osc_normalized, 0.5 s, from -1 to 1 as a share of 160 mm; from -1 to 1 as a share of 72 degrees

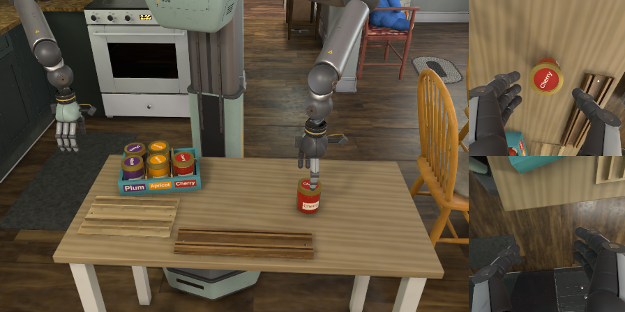R 443 -284 939, 1 0 -100, 97 25 1, 91, tips 0 -55 145, 23 54 146, 0 53 147, -23 54 147. L 375 517 939, -4 -2 -100, 94 35 -4, 85, tips 0 52 145, 23 -51 147, 0 -51 147, -23 -51 147. Base. Camera 1441 691 1703, -78 -31 -55, -36 93 -2

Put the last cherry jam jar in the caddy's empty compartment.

[0.000, 0.000, 0.000, 0.000, 0.000, 0.000, -0.45, 0.000, 0.000, 0.000, 0.000, 0.000, 0.000, 0.000, 0.000, 0.000, 0.000, 0.000, 0.000, -0.006, 0.009, -0.069, 0.000, 0.000, 0.000, -0.36, 0.000, 0.000, 0.000, 0.000, 0.000, 0.000, 0.000, 0.000, 0.000, 0.000, 0.000, 0.000, 0.000, 0.000, 0.000]
